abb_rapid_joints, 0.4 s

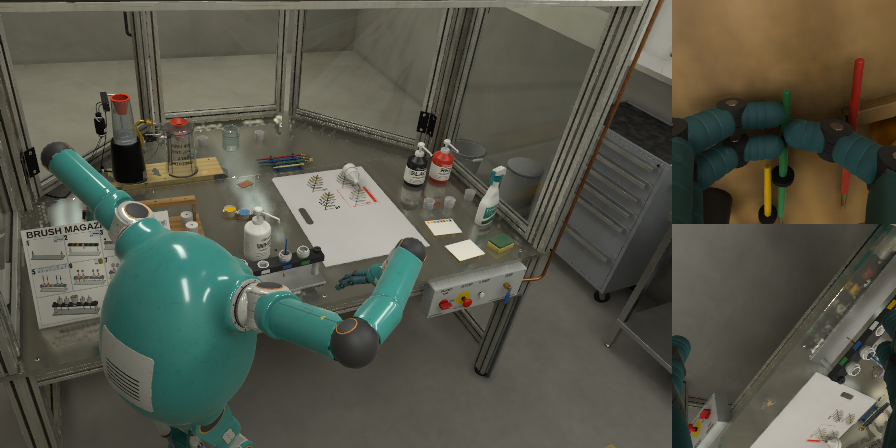R joints 74 132 -58 121 143 -83 -90, 244 -380 343, 4 41 -91, -20 90 39, 126, tips 0 -75 146, 12 74 147, -12 74 147. L joints 84 110 -133 88 -65 45 -165, 174 668 15, -13 2 -99, -79 -60 10, 0, tips 0 9 129, 12 -8 130, -12 -7 130. Torso joints 486. Base. Camera -732 -820 1334, 71 40 -58, 56 -82 11
T_ROB_R: MoveAbsJ [74.0,131.7,-58.3,121.1,143.3,-83.2,-89.7], vmax, fine, tool0;
T_ROB_R: g_MoveTo 126.1;
T_ROB_R: Set_thumb [0.0,-74.9,145.6];
T_ROB_R: Set_index [11.5,73.7,146.7];
T_ROB_R: Set_middle [-11.5,73.7,146.7];
T_ROB_L: MoveAbsJ [84.1,109.5,-133.4,88.3,-64.7,45.3,-165.1], vmax, fine, tool0;
T_ROB_L: g_MoveTo 0.0;
T_ROB_L: Set_thumb [0.0,8.8,128.7];
T_ROB_L: Set_index [11.5,-7.5,130.2];
T_ROB_L: Set_middle [-11.5,-7.4,130.1];
Set_torso [486.4];
Set_base [0.0,0.0,0.0];

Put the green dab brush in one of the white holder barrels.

T_ROB_R: Set_index [11.5,73.6,146.8];
T_ROB_R: Set_middle [-11.5,73.6,146.8];
T_ROB_L: MoveAbsJ [84.5,110.4,-132.9,88.8,-65.7,46.2,-164.7], vmax, fine, tool0;
T_ROB_L: Set_thumb [0.0,4.8,126.7];
T_ROB_L: Set_index [11.5,-3.8,128.4];
T_ROB_L: Set_middle [-11.5,-3.4,128.2];
Set_base [0.0,0.1,0.0];
